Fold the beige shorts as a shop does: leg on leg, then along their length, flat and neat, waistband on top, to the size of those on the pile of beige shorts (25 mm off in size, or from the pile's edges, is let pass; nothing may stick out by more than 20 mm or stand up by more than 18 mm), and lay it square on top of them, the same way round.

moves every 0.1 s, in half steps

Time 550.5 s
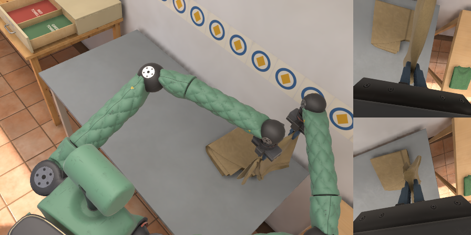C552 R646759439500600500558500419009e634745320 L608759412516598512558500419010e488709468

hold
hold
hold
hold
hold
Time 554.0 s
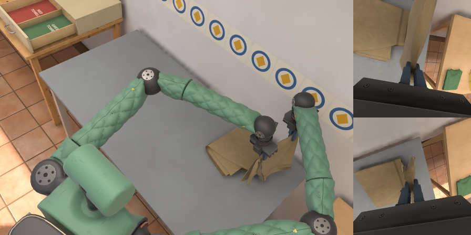C552 R654776448513598482555478420009e632738332 L615776422529596495556479420009e486726480

R480536523487500489500e489484551 L481536521485500489500
R478536525487500489500e488488555 L478536523485500489500
R478536523487500491500e488492559 L478538523487500489500
R480536523487500491500e484486561 L478538523487500491500
R478536527487498491500e484494567 L478538525487500491500
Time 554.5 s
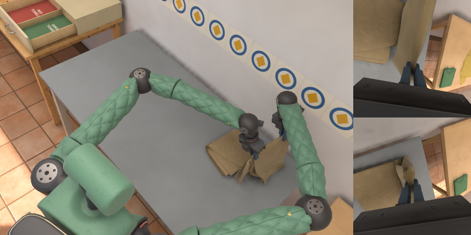C552 R649787455521593469553463424009e628733343 L611788429538591482553463424009e477739492

R476534529487500491500e483504569 L476534529487500491500
R472530534489500491500 L472530534490500493500
R469522540492500493500 L469524538492500495500
R465516544494500496500e477504573 L467518542492500495500
R465516544496500496500e471490576 L465516546494500496500
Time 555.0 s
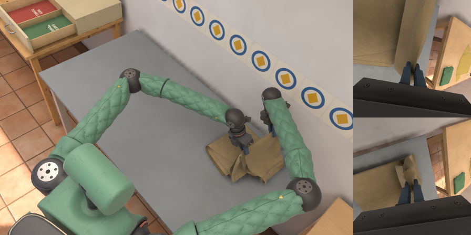C552 R642795466526589462550454427009e624732358 L603795439543587474551453427009e465751502

R465516542496498496500e471494572 L465516542496500496500
R467518538494498496500e473508570 L467520538496500496500
R474522534494500496500e477522569 L472524536494500498500
R478526531e480524563 L476526530494500498500
R485516517498500498500 L485514517
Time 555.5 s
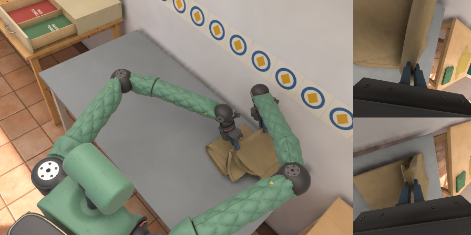C552 R635802476529586458549449429009e619731372 L596802449546584470549449430009e453759509

hold
R496492498
L496496496
hold
hold
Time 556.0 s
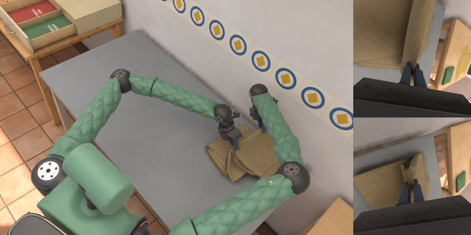C552 R635802476529586458549449429009e618731373 L596802449546584471549449429009e452759509

L498498502
L498496502
R498496498 L496496500
hold
hold
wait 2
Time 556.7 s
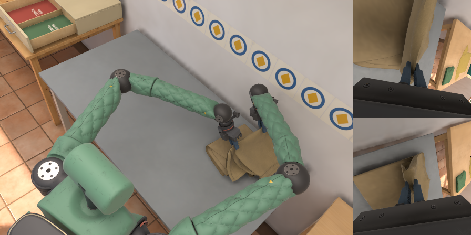C552 R635802476529586458549449429009e618731373 L596803450546584471549449429009e452759509

R487510513498500498500 L487510513498500498500
R478526527494500496500 L478526525496500496500
R474534532492500495500 L474534532492500495500
R476536532492500495500 L474536532492500495500
R476536529492500493500 L476538529492500493500e467546512
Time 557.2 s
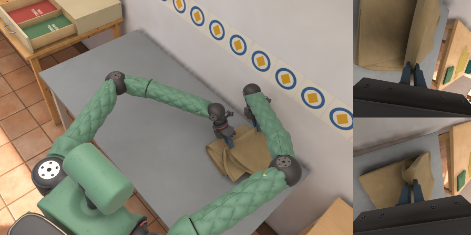C552 R630810483532583454547444432009e614735383 L592810456548581467547444432009e445768513

R476536527494500494500 L476534527492500493500e467550510
R476532525494500494500 L476532527494500496500e469554508
R478528527492500495500 L478530527494500496500e472548506
R478530525492498495500 L478528527492500495500
R478522527494498494500 L480522527492500495500
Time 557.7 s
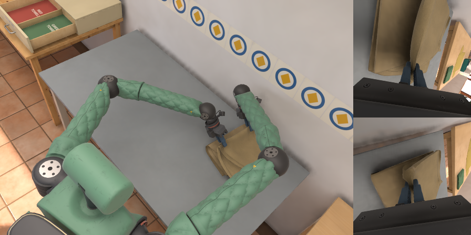C552 R625820490536578448545437436009e608741395 L586820464552576461544437436009e435778515

R480520525494500494500 L480520523494500496500
R483518521494500496500 L481518521494500496500
R483514519494500496500 L483516519494500496500
R487510515494500496500 L485512517494500496500
R487510513 L487510513496500496500
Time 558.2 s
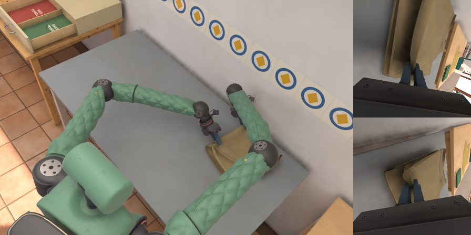C552 R620825496539573444542432440009e601745405 L582826470555572457542432440009e427786516

R489508509496500498500 L491506509496498498500
R491504507 L491504507
R493502508498500498500 L491504507498500498500
R496500506498500498500 L494502506
R494502504 L496502504498500498500
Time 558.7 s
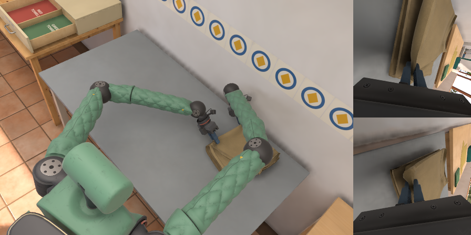C552 R619828499540571442540430441009e598747409 L580828473557569456541430442009e424789516

hold
hold
L498496498
hold
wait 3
L500496496
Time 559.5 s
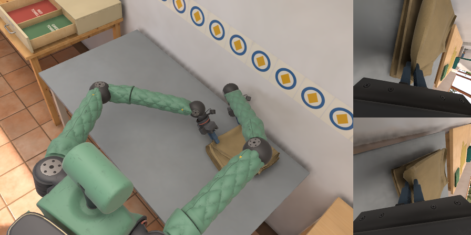C552 R618828499540571442540430442009e598748409 L580828473557569455540429442009e424790516

R498496496
hold
hold
hold
R498500500 L498500498
R496502502 L498504500
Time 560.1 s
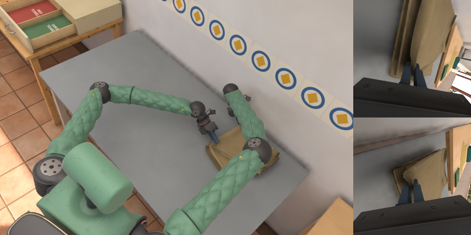C552 R618829499540571442540430442009e598748409 L580829473557569455540429442009e424790516

R496504502 L498504500
R496502502 L496502500
hold
hold
hold
R498494500500500500532 L500494498500500500531
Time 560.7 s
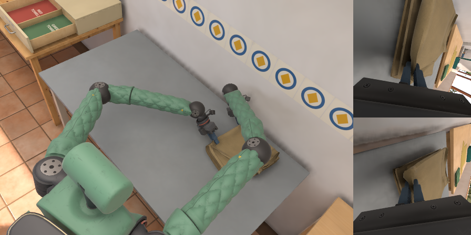C552 R618829500540571442540429442009e598749410 L580829473557569455540429442009e423791516

R498492500 L500492498
R498490500 L498490500
R496494502 L496488502
R494494506 L494490506
R491492509 L491492509
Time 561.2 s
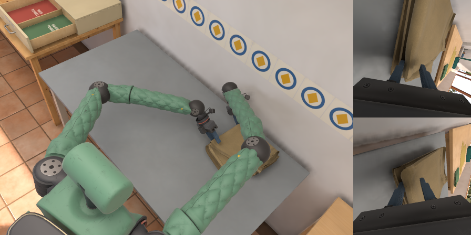C552 R617828501540571442540429442041e597748411 L579828474557569455540429442040e423790517

R487490513 L487490515
R483488517 L483488519502500502500
R478484523504500502500 L480484523506500504500e492486503
R478478525510500507500 L478478525510500507500
R478468523517500511500 L476466523515500511500
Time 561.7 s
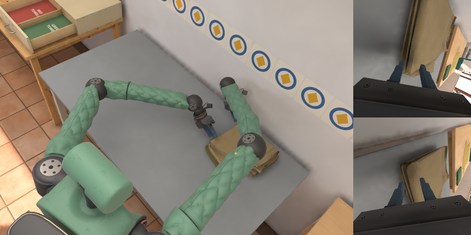C552 R612824507538575445543434439041e593748414 L574824481554573459543434439040e419786518

R479454519521500515500 L477456519521500515500
R481440513525500518500 L479440515525500518500
R483434509527500518500 L482434507527500518500
R490430501527500518500e522478471 L486428499527500518500
R494432496525500518500 L490432493525500520500
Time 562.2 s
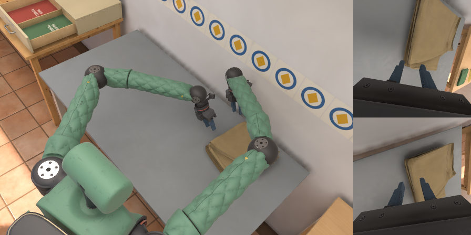C552 R608807510525590465551457426041e600739404 L569807483541588478551457426040e421764518

R499438490523500518500 L495440490523500518500
R501452486519500515500 L501450486519500513500e539440487
R501472490511500509500 L501470490511500509500e529464490
Le518494495
R496498502
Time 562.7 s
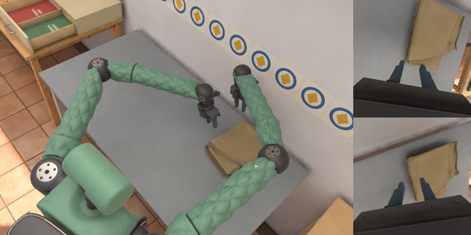C552 R608799509516596476555471421041e607735395 L569799481533594488555471422040e427750516

hold
R498496496500500500472 L500496496500500500473
R509496485502500500500 L513496487502500500500
R520496475504500502500 L527496480506500502500
R530498466506500504500 L538498474508500503500
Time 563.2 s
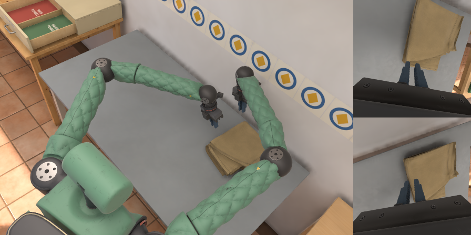C552 R611799505515596478555473421013e609735391 L573799479532594491555473421013e432749515

R535500462508500505500 L542500471508500505500
R539502460508500505500 L546502469508500505500
R539502458508500505500 L548502467508500505500
R541502457508502507500e524514466 L548504465508500505500
R543502455510500507500 L553504461510500505500
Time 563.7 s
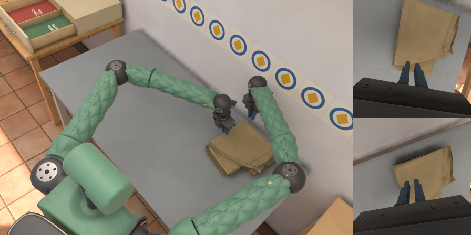C552 R623801494510598485556482419013e618737377 L587801470528596498556482419013e449745509

R545504453510500507500 L555504459512500505500
R545506451510500507500 L555506455510500505500
R545506453508500507500 L553508457510500505500
R547508453508500505500 L553508457510500505500e579502455
R547512453506500504500 L551510455508500503500e575504455
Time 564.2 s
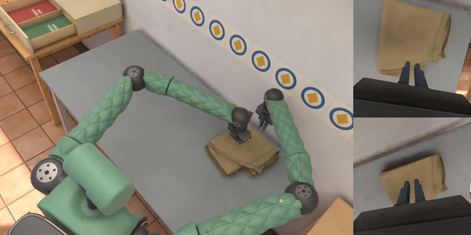C552 R636804481505600494557492418013e626741359 L603804458523597507557492418013e469742498

R547516453504500504500 L551516453506500500500e573512455
R545520457504500502500 L549520457504500500500
R545522459504500502500 L547522459504500502500
R541522463504500502500 L543522461504500502500
R538522464504500502500e509524483 L539524460504500500500
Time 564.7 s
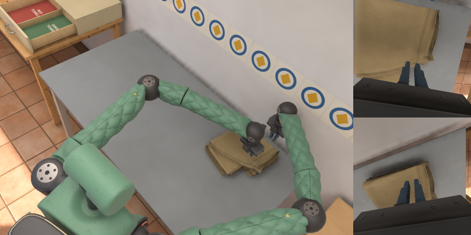C552 R649811470502600497557497418013e631746346 L617811446521597510557497418013e485744487

R534522466e507522486 L534522464504500500500
R530522468504500500500e507522486 L532522468504500500500
R526520474504500502500 L528520470504500500500
R523514479 L522514475
R511506489 L511506487
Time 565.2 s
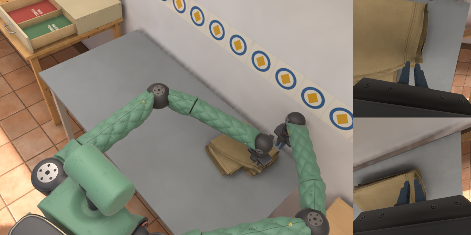C552 R658817463500600500557500418013e633750338 L625817439520597513557500418013e496747478

L500500498
hold
hold
hold
hold
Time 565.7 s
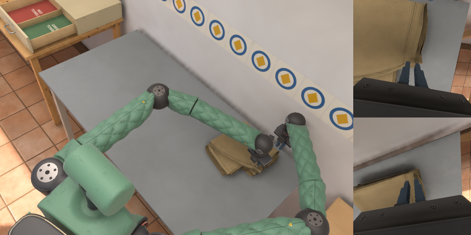C552 R658817462500600500557500418013e633750338 L625817439520597513557500418013e496747477

R498502496500500500487 L500500498502500500487
R498508496 L502506496
R498514494 L502510496500500500500
R500516494 L500516496
R500518494 L500520494
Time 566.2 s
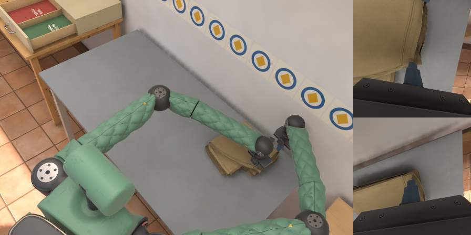C552 R658821461500600500557500418000e633751337 L626821438520597514557500418000e497748476

R500520494 L500520494
R500520494 L502520494
R502518494 L502520494
R502518494 L500518494
R500520494 L500518494
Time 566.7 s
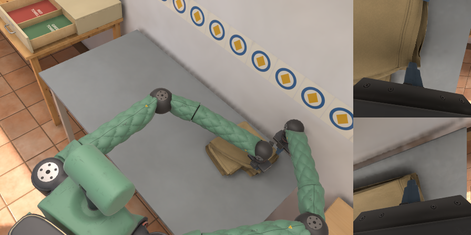C552 R659828460500600500557500418000e634754336 L627827436520597514557500418000e499752475

R498518494 L500518494
R500516496 L500516496
R500512496 L498514496
R498510498 L498512496
R496508498 L498508498
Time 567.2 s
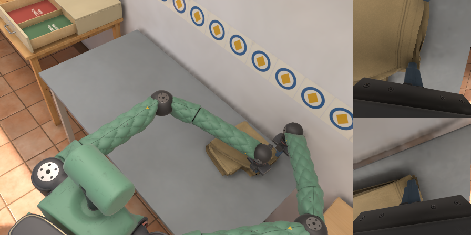C552 R660831459500600500557500418000e634756336 L627831435520597514557500418000e500755474

R496508498 L498506498
R498508500e497504520
Re497504520
hold
hold
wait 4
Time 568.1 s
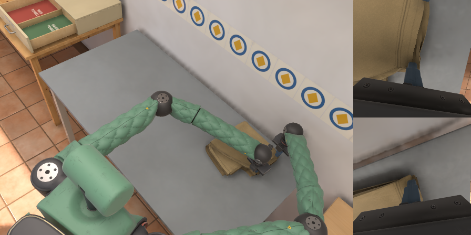C552 R660832459500600500557500418000e634756336 L628831435520597514557500418000e501755474

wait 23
R498502498 L498500498
R498496498 L498494498
R498488498 L498488498
R496480498 L496480498
R496470498 L496470500
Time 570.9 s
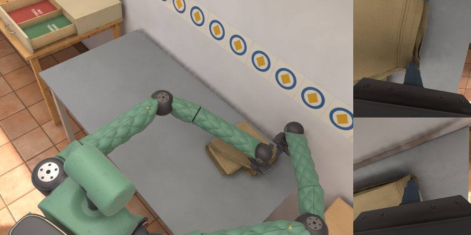C552 R660829459500600500557500418000e634755336 L628829435520597514557500418000e500754474

R496464498 L496466500
R496462500 L496464498
R496460500 L496462498
R492458501 L492460499
R484456501 L484456501
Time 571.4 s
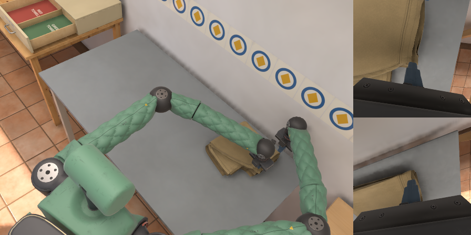C552 R659819459500600500557500418000e634752335 L627819435520597514557500418000e499749475

R476454500 L474454502
R470452502 L466454502
R466452504 L464454500
R464456504e495484516 L464456500
R468462502 L466460502
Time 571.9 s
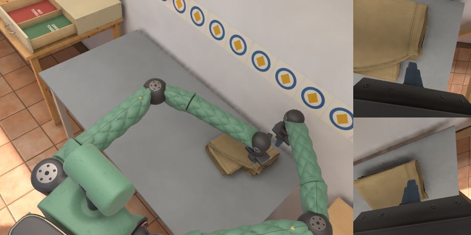C552 R651808460500600500557500418000e633747334 L618808436520597514557500418000e492741480

R472466502 L470466500
R482480501 L480480501
hold
hold
hold
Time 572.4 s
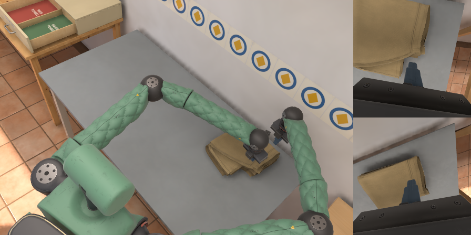C552 R649805460500600500557500418000e633745334 L615805436520597514557500418000e490739482

R490490499502500498540 L486492501500500498540
R480484499502500496540 L474486504502500498540
R472482500502500496540 L468482506502500496540
R470482500502500496540 L465480508502500496540
R470482500502500496540 L461480509502500496540
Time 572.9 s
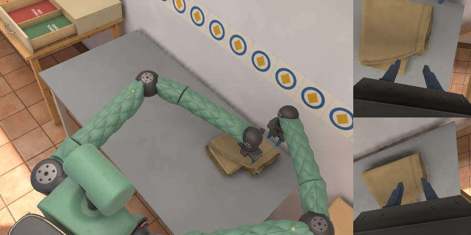C552 R643801461503600502557500418057e633743333 L608801438523596516557500418069e484736485

R468480502502500496540 L457480509502500496540
R464478502504500496540 L453480509504500494531
R462476502504500496524 L453478511504500494500e469486518
R462474500504500494500 L451476511504500496500
R462476500502500494500 L451476509502500496500
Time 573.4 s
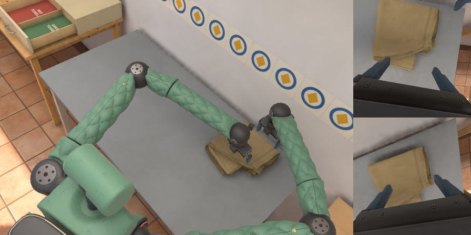C552 R634796461508600505557500418110e632741331 L596796441527594519557500418110e473730492

R462478502502500496500 L451478511502500496500
R464478504504500496500e497490512 L453478511504500494500
R466478502504500494500 L455478509
R466478500 L455478509502500496500
R466480500502500496500 L459480509502500496500
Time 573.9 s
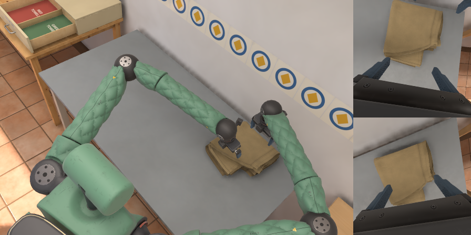C552 R625791462512599508557500418110e632737331 L584791444531592522557500418110e461725497

R470482500502500496500 L463482510502500496500
R474484500502500496500 L468486506502500496500
R480486501 L474488504
R486490499502500498500 L484492501
hold
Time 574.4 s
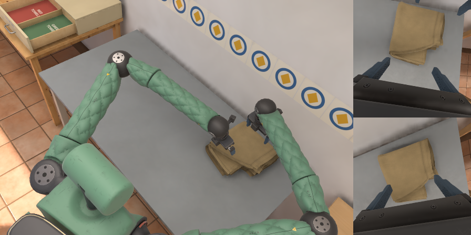C552 R620788462515598510557500418110e631736331 L578788445533591523557500418110e454723500

hold
hold
L496496500
hold
R496494502 L494496500
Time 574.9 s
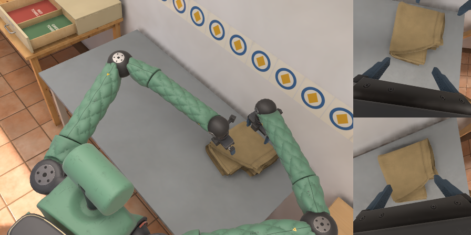C552 R620788462514598510557500418110e631736331 L578788445533592523557500418110e454723500

L494496500
R496496500
hold
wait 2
R498506524500500500460
R501518550498500500460
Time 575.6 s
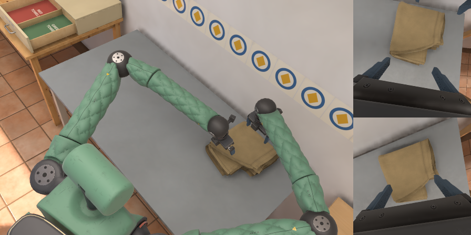C552 R620789464514598510557500418104e631736333 L578788445533592523557500418110e454723500

R500526564498500502460
R502528566500500502460e487510575
R504530568500500500460
R503530570500500500460
R501532570500500500476
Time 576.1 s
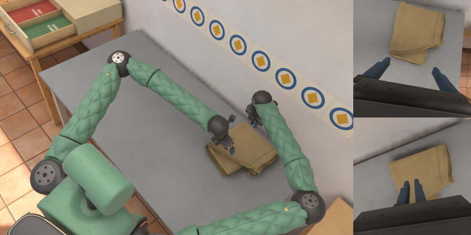C552 R622798483513599508557500418003e628738352 L578788445533592523557500418110e454724500

R502536568500500500500
R502538562
R500538554500500502500
R499540542
R502542534e485530551
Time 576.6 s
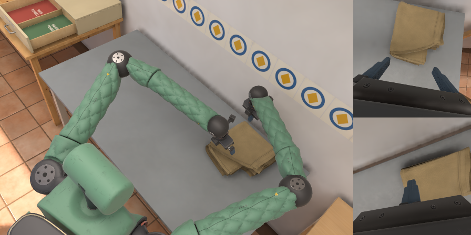C552 R623809499511599508557500418000e624744368 L578788446533592523557500418110e454723500

R500542528e485526547
R500540526
R497540520
R499536514
R500528506
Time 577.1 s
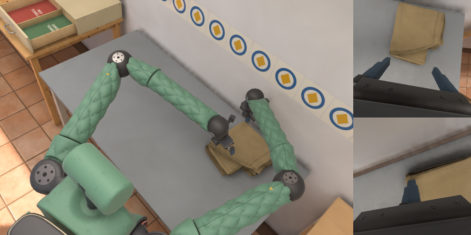C552 R623821506511599508557500418000e622749375 L578788446533592523557500418110e454723500

R496524500
R496520500
R498516500
R498516500
R498514498
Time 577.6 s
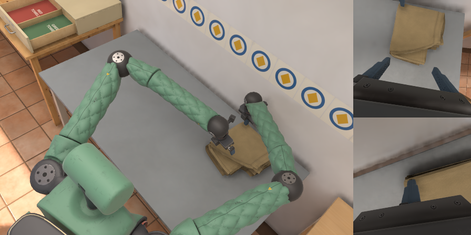C552 R623828506511599508557500418000e622752376 L578788445533592523557500418110e454723500

R496512498
R498510498
R498506500
R498504500
R498504500
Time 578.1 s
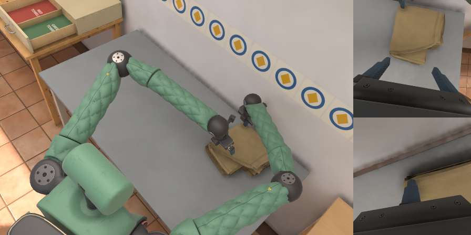C552 R623830506511599508557500418000e622754376 L578788445533592523557500418110e454723500

R498504500
hold
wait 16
R498488498
R498472498
R498458500
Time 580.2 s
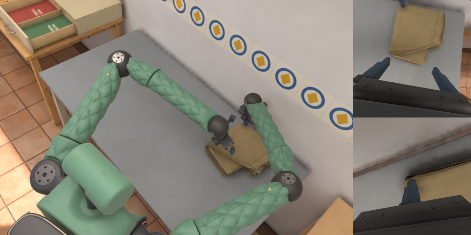C552 R623828506511599508557500418000e622753376 L578788446533592523557500418110e454723500

R496452500
R496450498
R496458498e491488513
R498476500
hold
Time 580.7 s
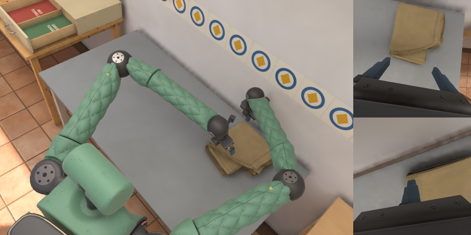C552 R623818506511599508557500418000e621747375 L578788445533592523557500418110e454723500

hold
hold
hold
hold
R497484488500500500540 L496496500
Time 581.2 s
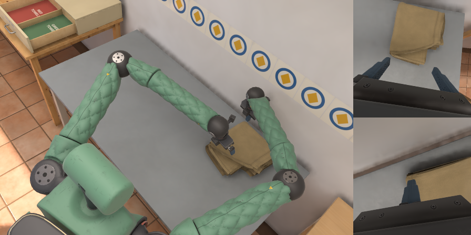C552 R623818506511599508557500418000e621747375 L578788445533592523557500418110e454723500

R496470476500500500540
R494460466500500500540
R494456462500500500540
R495450460500500500540
R495446458500500500540
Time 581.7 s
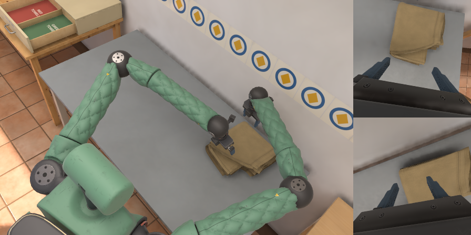C552 R623807496511599508557500418084e624743366 L578788445533592523557500418110e454723500

R495446456500500500537
R495444454
R493446453
R495448456e506486474
R495450458e503484478
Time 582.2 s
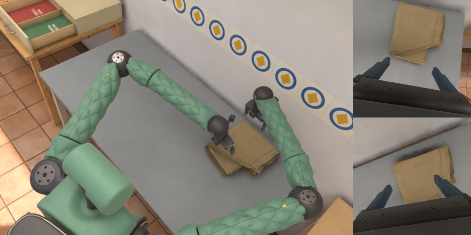C552 R622793484511599508557500418110e627737354 L578788446533592523557500418110e454723500

R494454462
R494462468
R496468474
R497478486
hold
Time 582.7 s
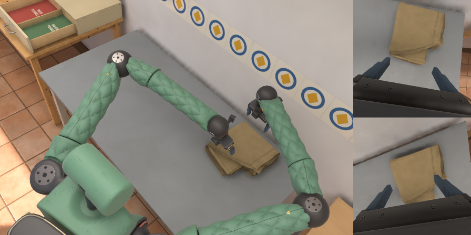C552 R622785477511599508557500418110e628734346 L578788445533592523557500418110e454723500

hold
hold
hold
R496496498
hold
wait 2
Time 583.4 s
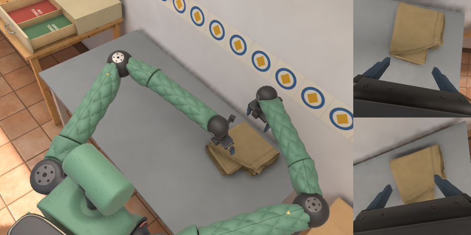C552 R621785477511599508557500418110e628734346 L578788445533592523557500418110e454723500

hold
hold
hold
hold
hold
